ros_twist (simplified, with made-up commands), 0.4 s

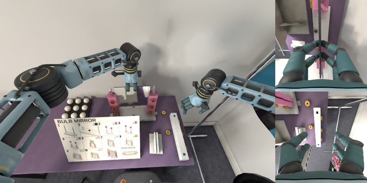R 425 -301 1000, 0 0 -100, 1 -100 0, 67, tips 19 -42 131, 19 42 131, -19 42 131, -19 -41 131. L 543 11 1045, 0 1 -100, 100 0 0, 0, tips 18 4 130, 19 -9 131, -19 -8 130, -19 5 131. Base. Head -2 52. Camera 130 -5 1545, 61 -2 -79, -4 -100 0

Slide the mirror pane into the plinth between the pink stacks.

right_twist: {linear: {x: 0.000, y: 0.000, z: 0.000}, angular: {x: 0.00, y: 0.00, z: 0.00}}
right_gripper: {position: 0.067}
right_thumb: {thumb_x: 0.000, thumb_y: 0.000, thumb_z: 0.000}
right_index: {index_x: 0.000, index_y: 0.000, index_z: 0.000}
right_middle: {middle_x: 0.000, middle_y: 0.000, middle_z: 0.000}
right_ring: {ring_x: 0.000, ring_y: 0.000, ring_z: 0.000}
left_twist: {linear: {x: 0.000, y: -0.001, z: -0.085}, angular: {x: 0.00, y: 0.00, z: -0.02}}
left_gripper: {position: 0.000}
left_thumb: {thumb_x: 0.000, thumb_y: 0.000, thumb_z: 0.000}
left_index: {index_x: 0.000, index_y: 0.000, index_z: 0.000}
left_middle: {middle_x: 0.000, middle_y: 0.000, middle_z: 0.000}
left_ring: {ring_x: 0.000, ring_y: 0.000, ring_z: 0.000}
cmd_vel: {linear: {x: 0.000, y: 0.000}, angular: {z: 0.000}}
head: {pan: 0.00, tilt: 0.00}
